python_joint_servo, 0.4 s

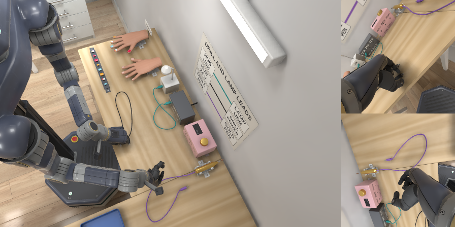R joints 14 5 2 103 22 -85 105, 487 -209 943, 58 70 -42, -2 -50 -87, 12, tips 18 28 107, 18 66 108, 6 43 74, -10 40 66, -21 39 60. L joints -78 2 10 87 -35 -84 73, 294 -50 817, -4 9 -100, -100 -8 4, 10, tips 15 -29 124, 15 -64 125, 6 -44 74, -10 -40 66, -21 -39 60. Torso joints 692. Base. Camera 426 -469 2069, 9 41 -91, 100 -7 6
right.servo_j([0.248, 0.089, 0.029, 1.800, 0.378, -1.487, 1.833])
right.gripper.move(0.012)
right.move_thumb(0.018, 0.028, 0.107)
right.move_index(0.018, 0.066, 0.108)
right.move_middle(0.006, 0.043, 0.074)
right.move_ring(-0.010, 0.040, 0.066)
right.move_little(-0.021, 0.039, 0.060)
left.servo_j([-1.360, 0.039, 0.171, 1.524, -0.616, -1.460, 1.275])
left.gripper.move(0.010)
left.move_thumb(0.015, -0.029, 0.124)
left.move_index(0.015, -0.064, 0.125)
left.move_middle(0.006, -0.044, 0.074)
left.move_ring(-0.010, -0.040, 0.066)
left.move_little(-0.021, -0.039, 0.060)
torso.move(0.692)
base.move(0.000, 0.000, 0.000)

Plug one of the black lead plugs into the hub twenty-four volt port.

right.servo_j([0.249, 0.090, 0.029, 1.798, 0.378, -1.486, 1.833])
left.servo_j([-1.359, 0.037, 0.170, 1.512, -0.616, -1.449, 1.284])
left.gripper.move(0.005)
left.move_thumb(0.015, -0.033, 0.124)
left.move_index(0.015, -0.061, 0.125)
left.move_little(-0.021, -0.039, 0.059)
